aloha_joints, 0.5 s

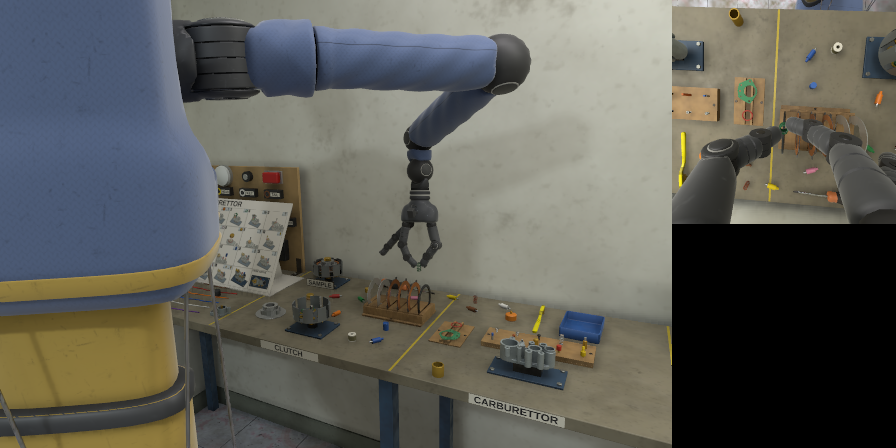R joints 91 83 -114 99 -76 2 51, 502 -703 197, -17 6 -98, 58 81 -5, 60, tips 0 -14 177, 15 11 178, -15 126 155. Torso joints 928. Base. Camera -858 -369 632, 97 -7 -22, -8 -100 -4
[1.594, 1.451, -1.993, 1.729, -1.322, 0.033, 0.897, 0.40, 0.000, -0.014, 0.177, 0.015, 0.011, 0.178, -0.015, 0.126, 0.155, 0.928, 0.000, 0.000, 0.000]

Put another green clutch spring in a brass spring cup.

[1.572, 1.320, -1.989, 1.878, -1.385, -0.036, 0.803, 0.30, 0.000, -0.006, 0.173, 0.015, -0.001, 0.174, -0.015, 0.126, 0.156, 0.928, 0.000, 0.000, 0.000]
